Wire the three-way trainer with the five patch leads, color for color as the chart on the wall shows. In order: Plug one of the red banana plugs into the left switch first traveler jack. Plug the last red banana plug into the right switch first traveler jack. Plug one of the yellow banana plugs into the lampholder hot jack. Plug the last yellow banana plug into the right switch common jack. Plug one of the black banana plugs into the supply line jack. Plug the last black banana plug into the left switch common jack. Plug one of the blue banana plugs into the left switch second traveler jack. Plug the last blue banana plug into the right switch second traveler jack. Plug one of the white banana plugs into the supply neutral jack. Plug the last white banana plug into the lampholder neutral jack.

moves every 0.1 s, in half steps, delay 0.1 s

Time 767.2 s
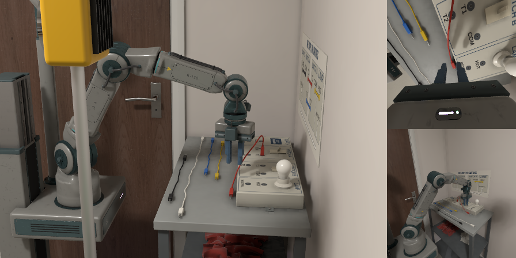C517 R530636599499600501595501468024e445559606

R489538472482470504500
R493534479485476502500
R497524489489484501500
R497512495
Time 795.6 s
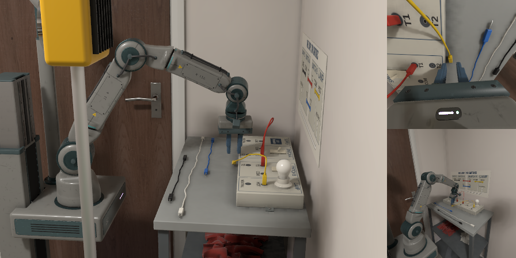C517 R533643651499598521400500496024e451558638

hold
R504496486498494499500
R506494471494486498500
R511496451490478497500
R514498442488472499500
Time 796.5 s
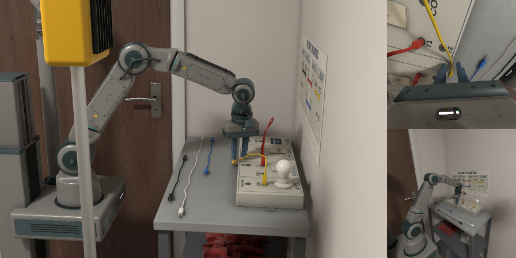C517 R537643635497599510405501470024e455560635

R505508483498490499500
hold
hold
R499500502500500500476
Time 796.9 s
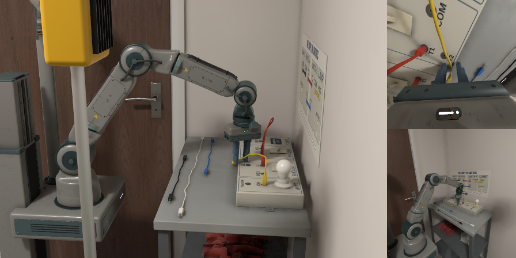C517 R538645632497600509407500464024e456561634

R498500499
hold
hold
hold
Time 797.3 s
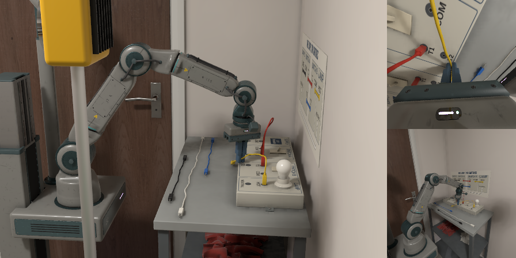C517 R538645632497600509407500464003e456561634

hold
hold
hold
R490498497500492500500
R477496492498484499500
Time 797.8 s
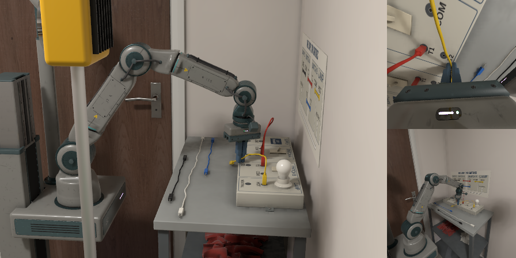C517 R538645632497600509407500464003e456561634

R466496487498476499500
R463498484500474500500
R467502485499478502500
R475504487499484502500
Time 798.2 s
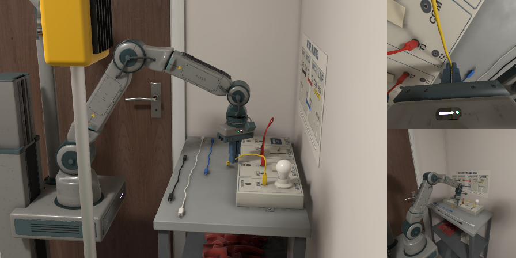C517 R530644629496600507415500448003e451558632

R485504494500490500500
hold
hold
hold
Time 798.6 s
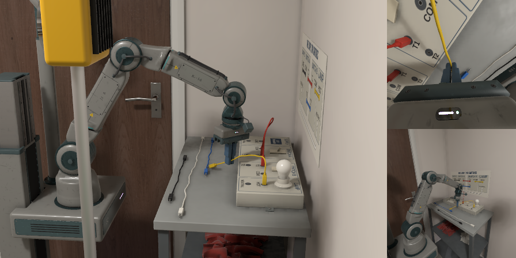C517 R528645628495600507417500444003e449557632

hold
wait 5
R500500500500500500522
hold
hold
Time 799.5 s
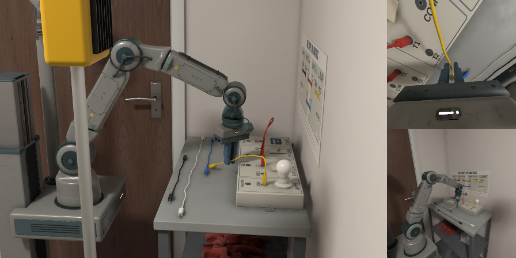C517 R528645628495600507417500444025e449557632

hold
hold
R495492505501500502500
R488480515503498503500
R475464531507498504500
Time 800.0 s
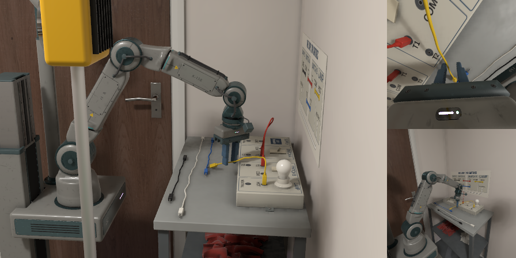C517 R528644629494600508417500444025e449556632

R462450548511496507500
R454466554516494511500
R456502554519494514500
R466532541515494512500
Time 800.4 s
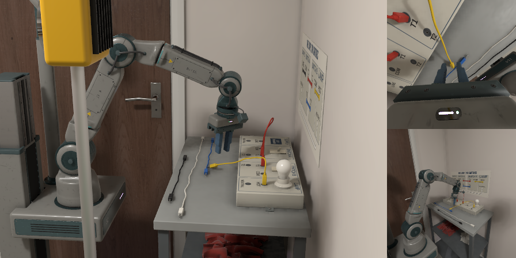C517 R520637638489598516419500442025e443554633

R482536522510496509500
R492524508505498505500
R498514501
R499506502502500501500
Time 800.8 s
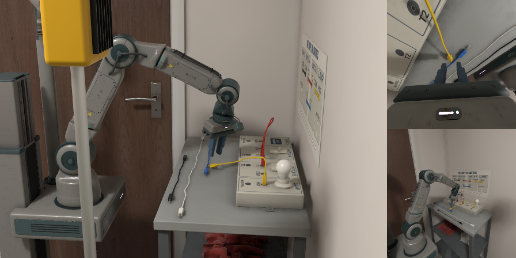C517 R517643642483596521420499440025e446555633

hold
hold
R499512504501494502500
R498526508505490504500
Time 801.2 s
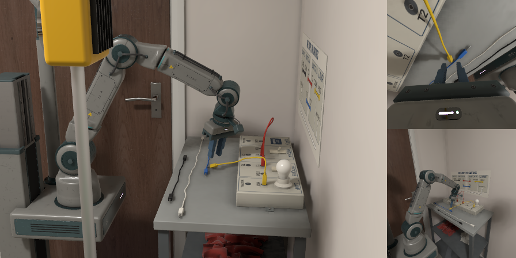C517 R517643643483596522420500440025e446555632

R499540510507486506500
R497544510507486506500
R498540508505490504500
R496530505
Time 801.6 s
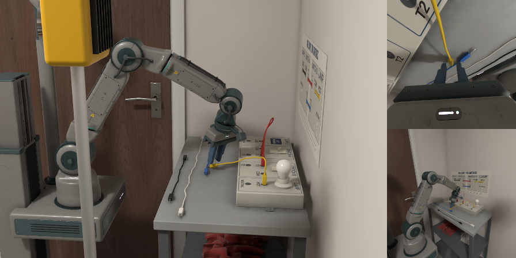C517 R516650644478594524426499433025e451557632

hold
hold
R500500500
R500500500500500500476
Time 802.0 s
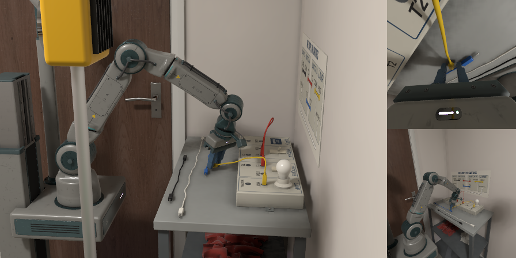C517 R516654645477594525427500432025e452558632

hold
hold
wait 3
R501484498495496495500
R499466496489490489500
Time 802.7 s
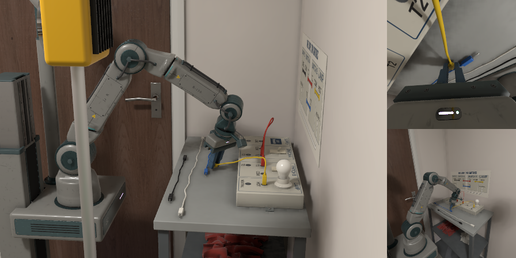C517 R516654645477594525427500432015e452558632

R500446492482484483500
R504440486479482480500
R510440480480480476500
R515446475480480474500
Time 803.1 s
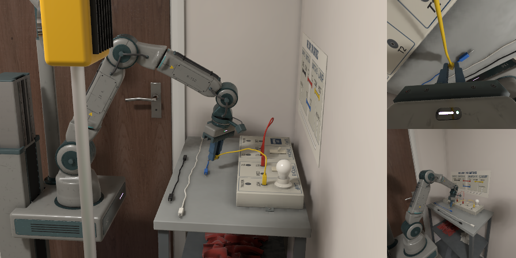C517 R516644643487599511435500424015e442553635

R522454471480480474500
R530462467480480474500
R536468460481478472500
R539472457483478472500
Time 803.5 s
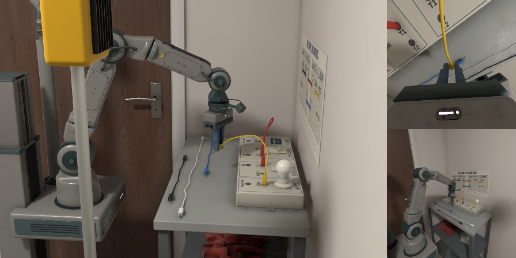C517 R520635638503600498445500417015e436550635

R544478454483480471500
R548482453486480469500
R551486452486480469500
R551488452488480470500
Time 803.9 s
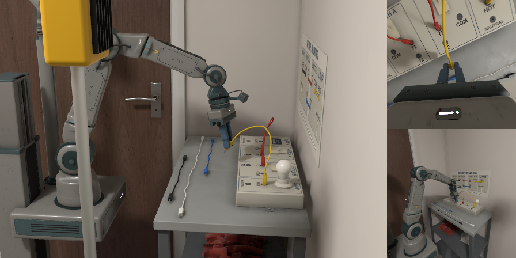C517 R530630628527596488459500409015e431549634

R552492452488480468500
R551496452490480468500
R552502454490480468500
R553510457492480467500
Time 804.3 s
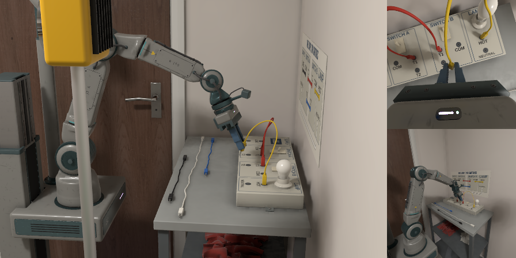C517 R541629618548587486473500404015e431549632

R555518459494478467500
R552524462494480467500
R541526470497486474500
R526524480498490483500
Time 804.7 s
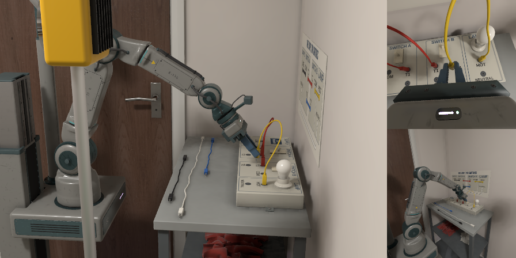C517 R552633610567573491487500401015e435551626

R511514489
R505508497
R501504502
hold
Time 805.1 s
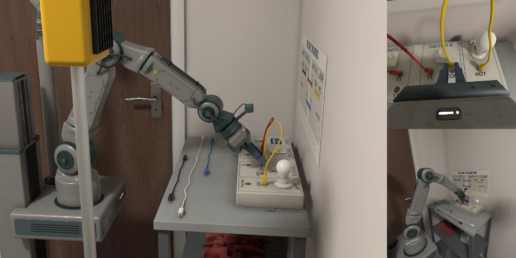C517 R554635608571570493490500401015e437552623

hold
hold
hold
R498508499
R496514499
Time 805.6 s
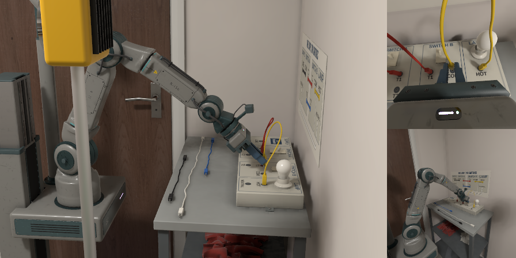C517 R554636608571570493490500401015e437552623

R497518497
R499518498
R500518500
R500516500
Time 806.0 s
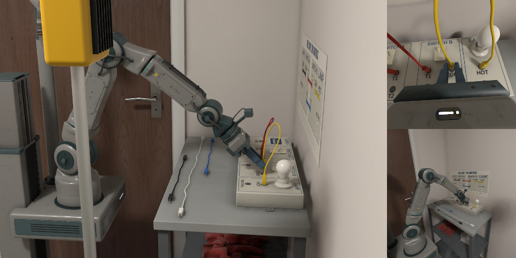C517 R554639608572569493490500401015e438552622

R500510500500500500500
hold
hold
R500516500
R500528500
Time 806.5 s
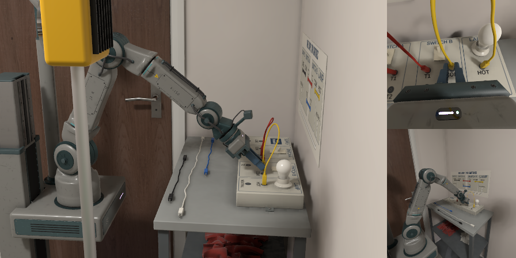C517 R554640608572569493490500401015e439553622

R500536500
R498536499
R498536499
R498522499
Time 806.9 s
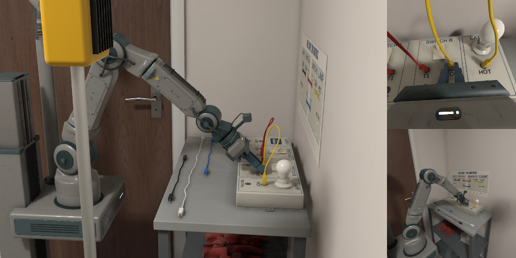C517 R554643608573568492490500401011e441553621

R498510499
R500498500
R498496499
hold
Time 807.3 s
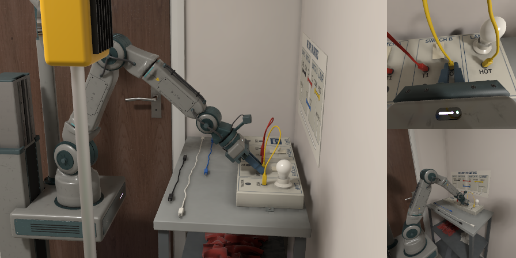C517 R554643608573568493490500401011e440553621

R498496499
hold
hold
R498496499500500500513
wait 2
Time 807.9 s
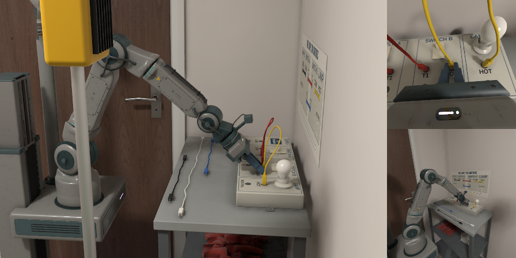C517 R554643608572569493490500401024e440553621

hold
R494496500499502502500
R483484502500506506500
R468470510501510511500
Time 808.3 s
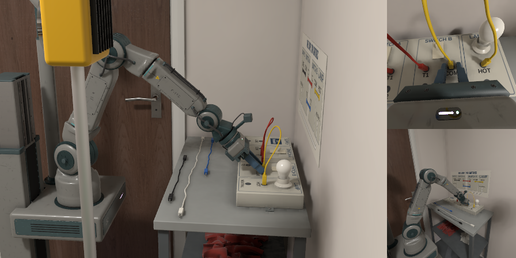C517 R553642608571570492489500401024e440553622

R454458518504516518500e459480551
R445460526504522522500e457482551
R446466531505528526500e466488541
R451478536507530529500
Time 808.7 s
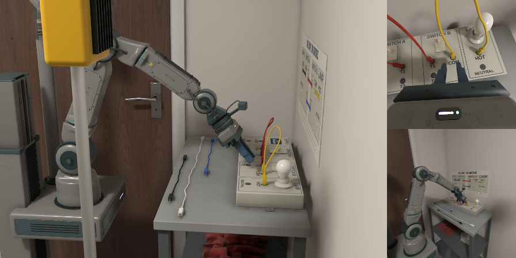C517 R544635612561578486477501403024e432549631

R454484539509530527500
R454488539509530527500
R455490542512528526500
R457492542514528526500
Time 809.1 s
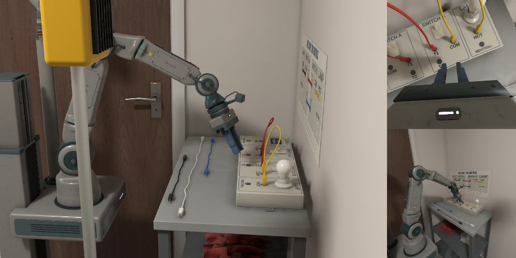C517 R533631621539590481455500411024e428548636

R457494544514528525500
R457494544516528525500
R457496544516528523500
R459496543519528522500
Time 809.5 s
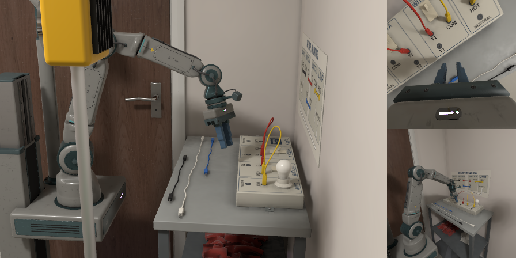C517 R524630630520597485438500421024e429548637

R459498543519528522500
R461496543521528522500
R461498543521528520500
R462500541522528518500
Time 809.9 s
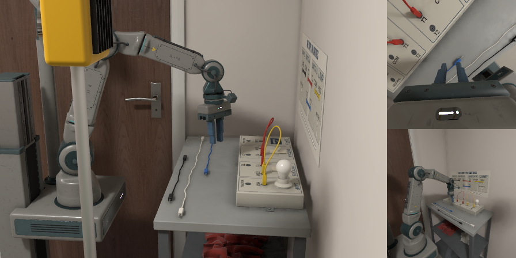C517 R517629637505600495426500433024e430549638

R460502539522528516500
R462504539525528515500
R462506539525530515500
R465508538525530513500
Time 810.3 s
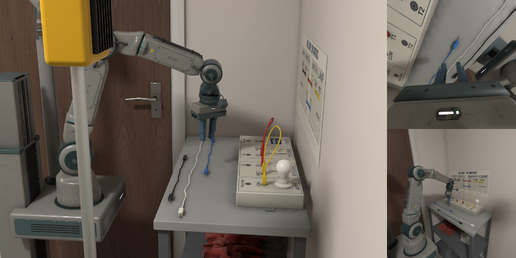C517 R508630647493599514412501452024e428548637

R465510536525528513500
R466514534526528511500
R466516534526528509500
R468520535529528508500
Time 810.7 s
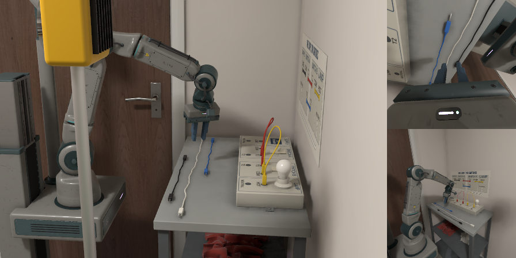C517 R501633654490594533405500470024e425547636

R468522533529528506500
R471526529528528505500
R472528528528528504500
R474534526528528504500
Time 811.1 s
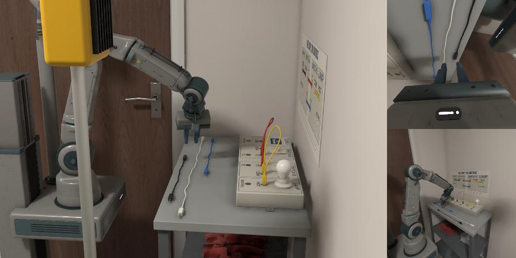C517 R495638660495585552401501490024e422546635

R477540525529528502500
R480540521525524501500
R483534516521520499500
R489524509513514499500
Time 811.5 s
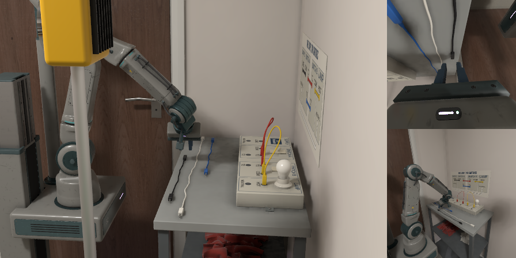C517 R491646665505574567400500507024e421546634

R495512505507508498500
R499504502
R500502500
hold
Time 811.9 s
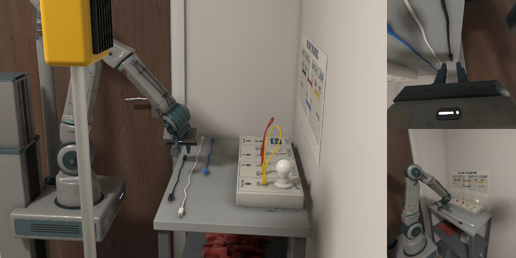C517 R491647665508572569401501511024e422546634

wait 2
R502508509501500502500
R501518519501500502496
R503528526
R503530528
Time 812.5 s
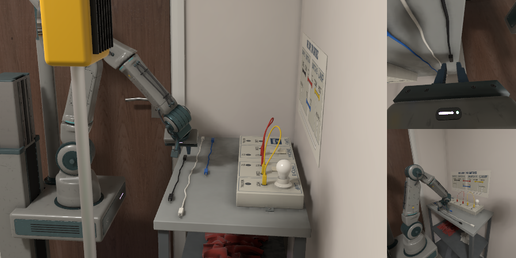C517 R491649667507572569401500511024e424547634

R502528521
R501522513
R499512504
R499504502
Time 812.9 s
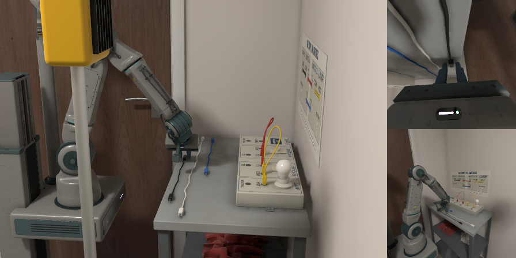C517 R491655671507572569401500510020e429548635

hold
R500500500502500501480
hold
hold
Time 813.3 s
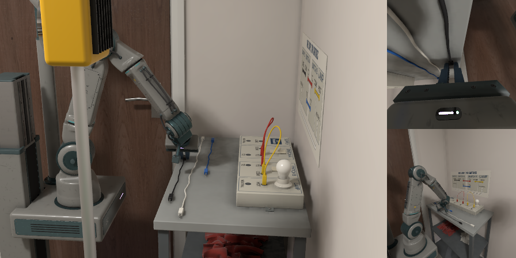C517 R491655672507571570401499510011e429548635

hold
R500500500
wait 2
R504484501492492500500
R510468503483484502500
R515454504475476501500
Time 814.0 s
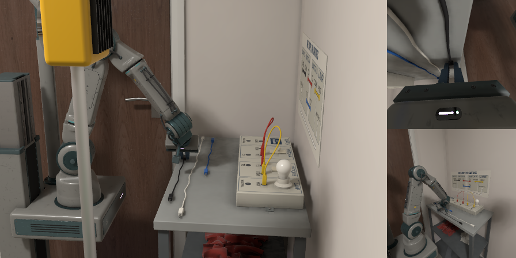C517 R492654672506572569400500509011e428548635

R519452505473472501500
R525454507471470498500
R529458508472470496500
R533464507471472494500
